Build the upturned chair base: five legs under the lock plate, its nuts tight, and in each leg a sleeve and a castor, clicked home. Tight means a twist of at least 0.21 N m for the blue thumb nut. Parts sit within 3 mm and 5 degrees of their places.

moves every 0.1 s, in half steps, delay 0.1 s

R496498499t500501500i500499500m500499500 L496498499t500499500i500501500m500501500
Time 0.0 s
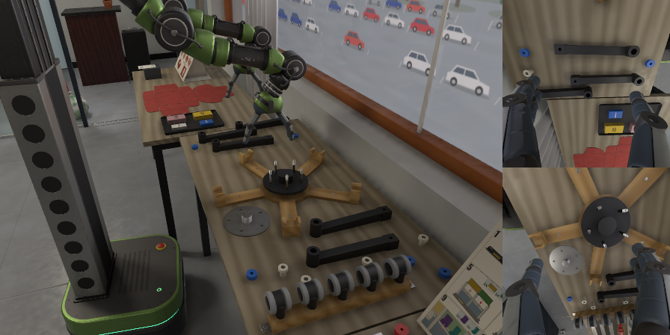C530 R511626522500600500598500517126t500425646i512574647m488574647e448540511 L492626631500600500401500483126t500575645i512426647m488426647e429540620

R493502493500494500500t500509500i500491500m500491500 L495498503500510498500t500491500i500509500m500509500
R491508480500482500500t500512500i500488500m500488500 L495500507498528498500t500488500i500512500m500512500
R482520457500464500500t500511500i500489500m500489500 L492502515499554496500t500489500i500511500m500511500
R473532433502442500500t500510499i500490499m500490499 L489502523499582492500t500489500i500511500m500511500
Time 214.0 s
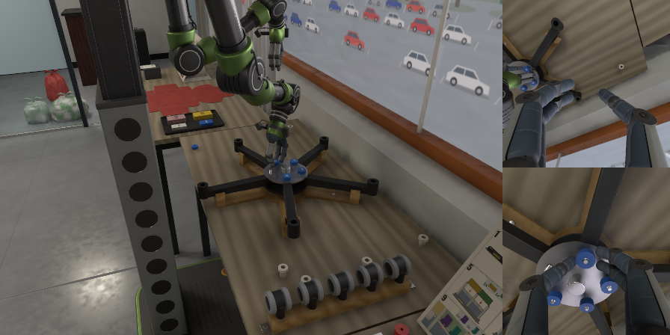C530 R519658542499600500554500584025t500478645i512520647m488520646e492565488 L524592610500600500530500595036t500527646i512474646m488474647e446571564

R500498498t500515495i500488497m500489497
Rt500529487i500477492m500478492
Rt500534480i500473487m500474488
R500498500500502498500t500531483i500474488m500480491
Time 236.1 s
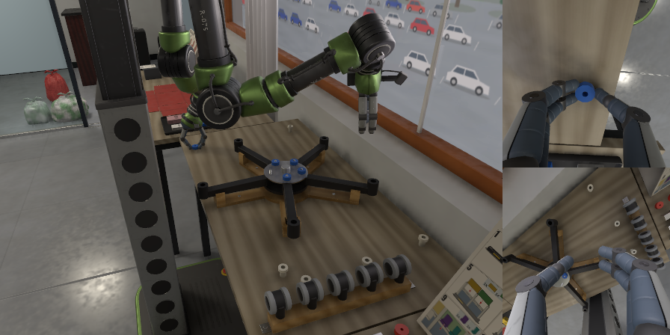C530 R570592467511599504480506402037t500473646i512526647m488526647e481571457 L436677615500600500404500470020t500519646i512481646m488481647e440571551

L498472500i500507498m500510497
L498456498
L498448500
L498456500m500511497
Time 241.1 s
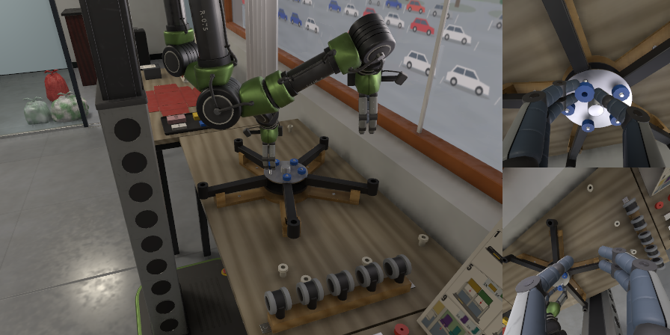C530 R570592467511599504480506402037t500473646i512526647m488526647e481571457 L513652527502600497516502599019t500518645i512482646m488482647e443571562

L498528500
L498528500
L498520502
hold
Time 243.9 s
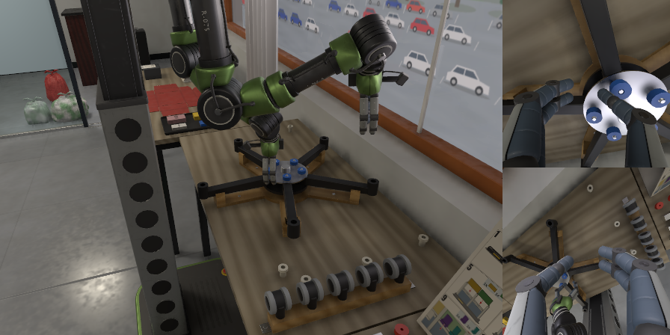C530 R570592467511599504479506402037t500473646i512526647m488526647e481571457 L512657514503600498517502599034t500524645i512473646m488473646e450571555

L471502546t500501500
L497502550t500503501
L516502545t500506502
L534500533t500508502
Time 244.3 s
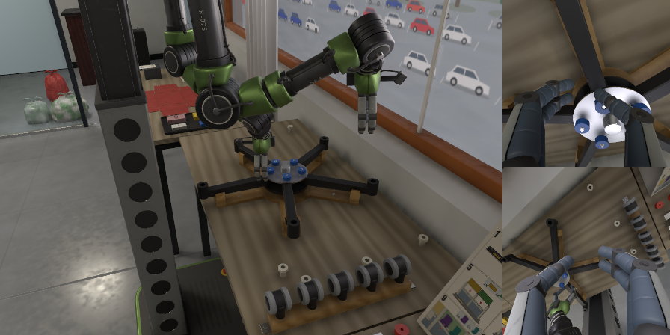C530 R570592467511599504480506402037t500473646i512526647m488526647e481571457 L507658521502600497516502599030t500521644i512473646m488473646e444571560

L544500515t500509502
L551498495t500508501
L542498478
L528498464
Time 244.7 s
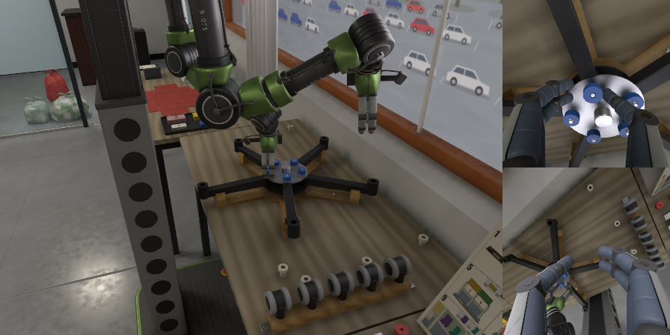C530 R570592467511599504480506402037t500473646i512526647m488526647e481571457 L513658524502600497516502599042t500532646i512473646m488473646e446571559

L509500455t500498500
L489500454t500496500
L467500463t500494499
L448500480t500492499
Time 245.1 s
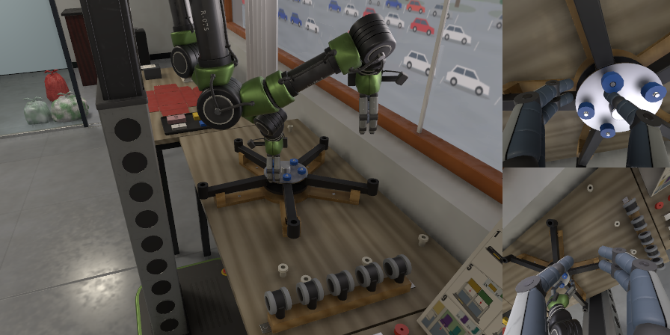C530 R570592467511599504480506402037t500473646i512526647m488526647e481571457 L516658516503600497517502599043t500534646i512473646m488473646e451571555

L441500505t500492499
L447500531
L467502546
L490502553t500504501
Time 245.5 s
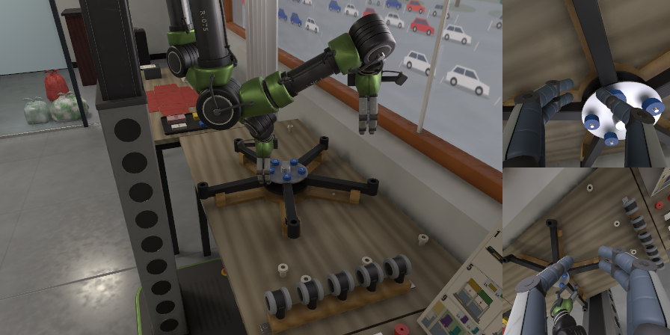C530 R570592467511599504480506402037t500473646i512526647m488526647e481571457 L508657516503600497517502599032t500523645i512473646m488473646e447571557

L513502548t500506501
L531502537500500500500t500508501
L542500518t500508501
L549498497t500507501
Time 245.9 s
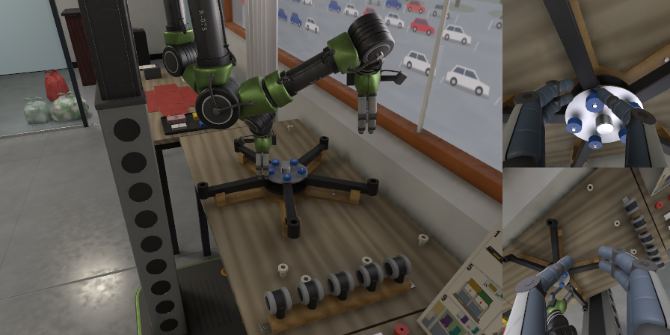C530 R570592467511599504480506402037t500473646i512526647m488526647e481571457 L509658524502600497516502599036t500527645i512473646m488473646e444571561

L541498480t500503501
L529500466
L512498457t500497500
L491498454
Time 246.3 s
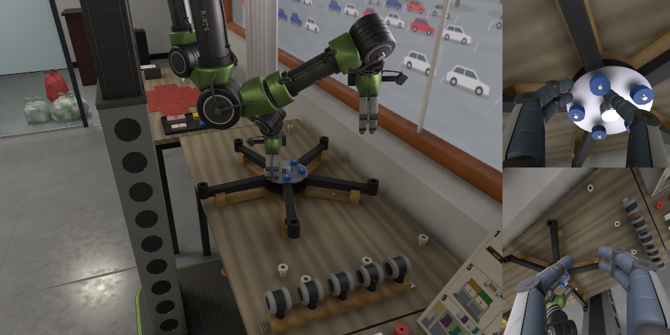C530 R570592467511599504480506402037t500473646i512526647m488526647e481571457 L516658521502600498517502599044t500534647i512473646m488473646e449571557

L471498461t500493499
L453500477t500491498
L443500502
L446500526t500496499
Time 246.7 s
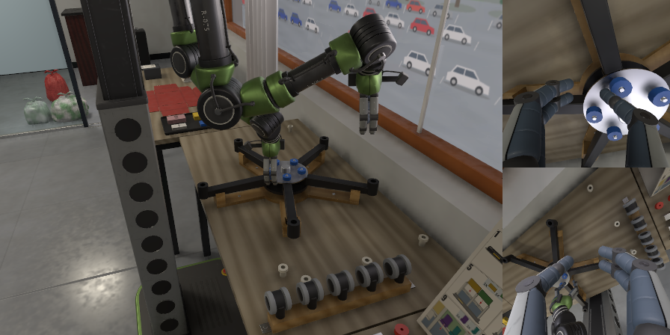C530 R570592467511599504480506402037t500473646i512526647m488526647e481571457 L513658514503600497518502598036t500526645i512473646m488473646e450571554

L463502543
L486502553t500503501
L509502550
L526502540t500508502
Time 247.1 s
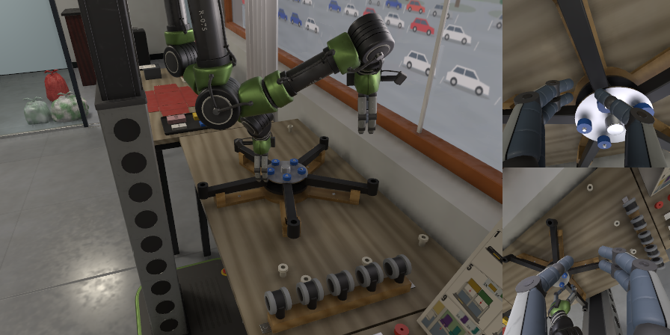C530 R570592467511599504480506402037t500473646i512526647m488526647e481571457 L507658520502600497517502599030t500520644i512473646m488473646e445571560

L539502522t500509502
L550500501t500509502
L547498483t500505501
L535498469t500501500
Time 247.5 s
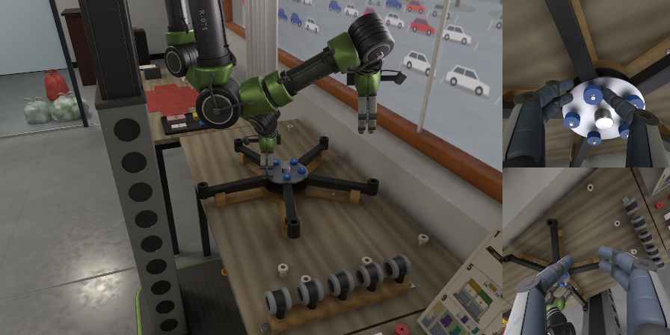C530 R570592467511599504480506402037t500473646i512526647m488526647e481571457 L513658524502600497516502599041t500532646i512473646m488473646e446571559

L516498458t500498500
L495498455t500496500
L473498462
L455500473t500493499
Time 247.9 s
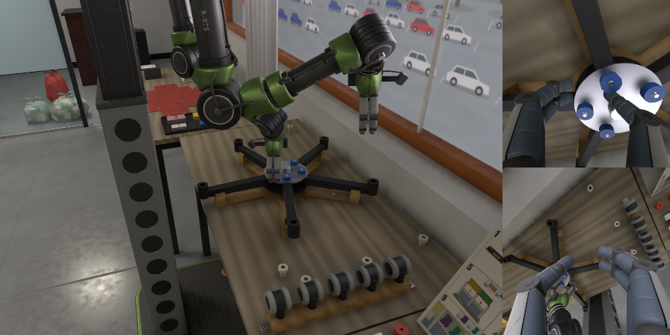C530 R570592467511599504480506402037t500473646i512526647m488526647e481571457 L516658517503600497517502599044t500535647i512473646m488473646e451571555

L442502497t500492498
L442502524t500496499
L459502543
L482502552t500502501
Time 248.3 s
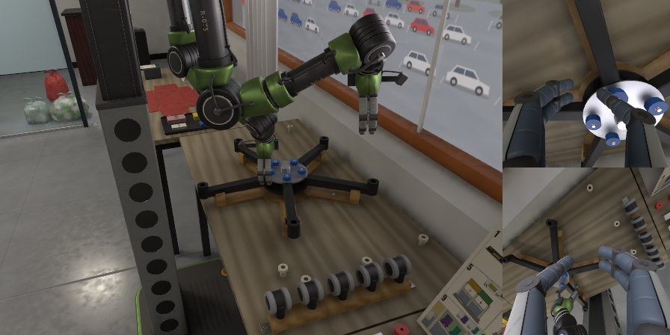C530 R570592467511599504480506402037t500473646i512526647m488526647e481571457 L508658515503600498517502598033t500523644i512473646m488473646e448571557

L495502548t500504501
L497500536t500506501
L506500529t500508501
L530498529t500506501
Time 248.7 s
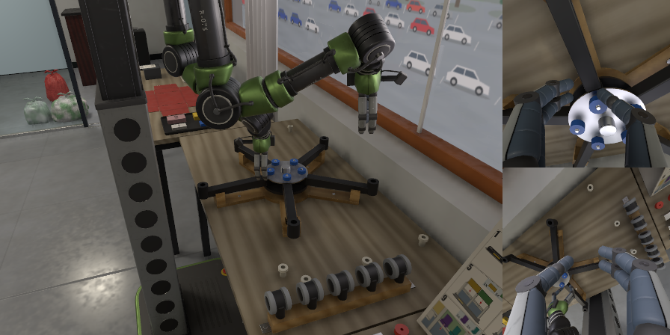C530 R570592467511599504480506402037t500473646i512526647m488526647e481571457 L507658523502600497517502599035t500526645i512473646m488473646e443571561

L539496526t500502500
L530496519
Lt500499500
Lt500499500
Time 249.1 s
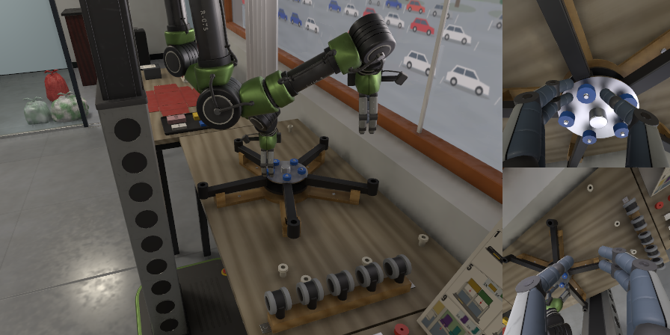C530 R570592467511599504480506402037t500473646i512526647m488526647e481571457 L512658527502600497517502599038t500529645i512473646m488473646e444571561

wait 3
L498500498
L497502492
L501502482
L509502477
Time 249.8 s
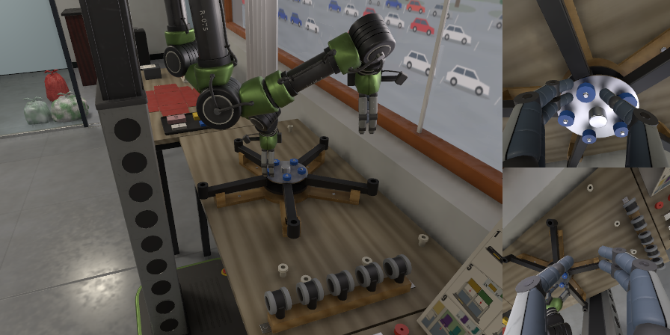C530 R570592467511599504480506402037t500473646i512526647m488526647e481571457 L512658526502600497517502599038t500528645i512473646m488473646e445571560

L520500477
L522500471
L521498465
L519500470t500496499
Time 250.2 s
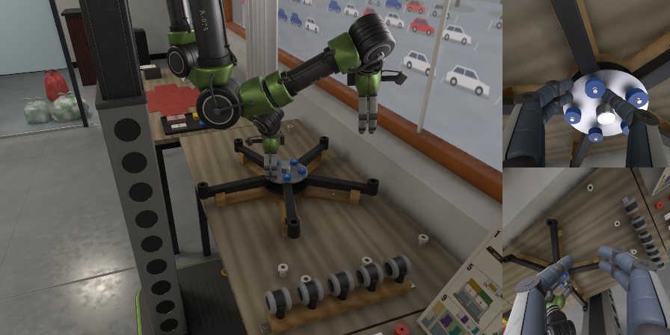C530 R570592467511599504480506402037t500473646i512526647m488526647e481571457 L515658523502600498516502599041t500531646i512473646m488473646e448571557

L512498486t500495499
L487498522t500494499
L462496555t500498500
L460498555
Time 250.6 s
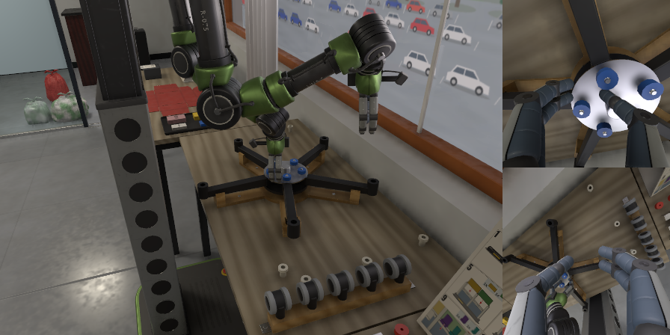C530 R570592467511599504480506402037t500473646i512526647m488526647e481571457 L517658520502600498517502599037t500527645i512473646m488473646e451571555

L468498536t500501500
hold
hold
hold
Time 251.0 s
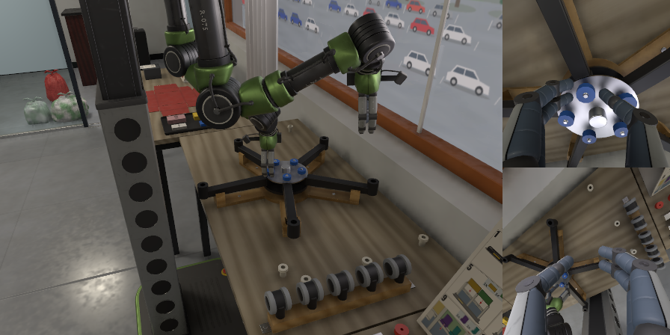C530 R570592467511599504480506402037t500473646i512526647m488526647e481571457 L512658527502600497517502599037t500528645i512473646m488473646e444571561

hold
hold
R496498501
L496500499
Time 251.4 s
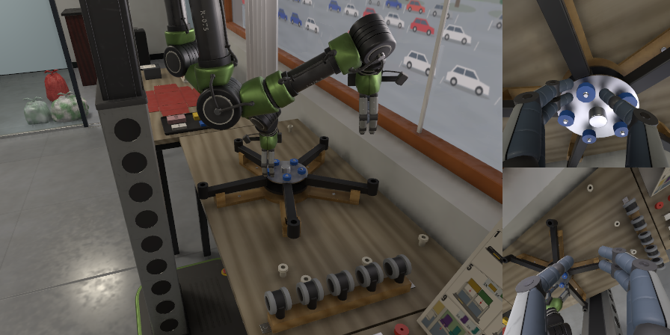C530 R570592467511599504480506402037t500473646i512526647m488526647e481571457 L512658527502600497517502599037t500528645i512473646m488473646e444571561

L497502492
L500502484
L509500481
L517500480
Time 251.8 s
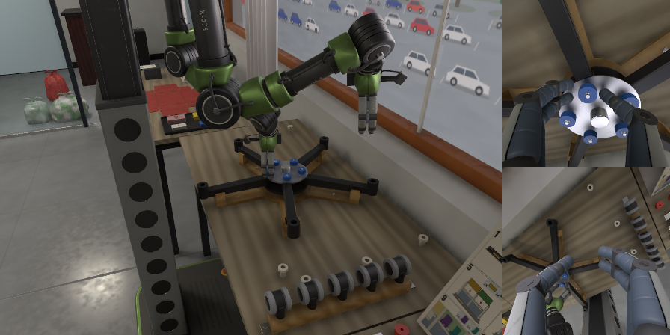C530 R570592467511599504480506402037t500473646i512526647m488526647e481571457 L512658525502600497517502599037t500528645i512473646m488473646e445571560

L521500479
L520500473t500498500
L511500467t500497500
L505498464t500496500
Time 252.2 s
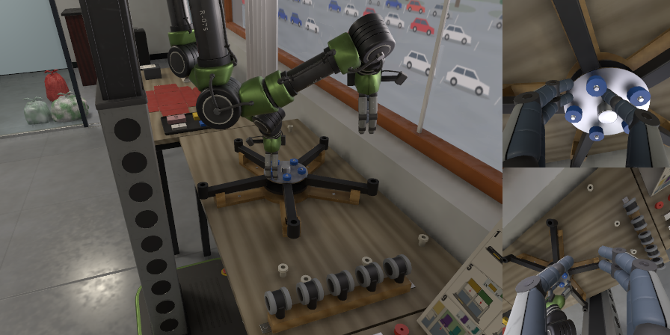C530 R570592467511599504480506402037t500473646i512526647m488526647e481571457 L515658522502600498516502599040t500531646i512473646m488473646e449571557

L506500471
L509500483t500494499
L506500513t500495499
L498498544t500499499
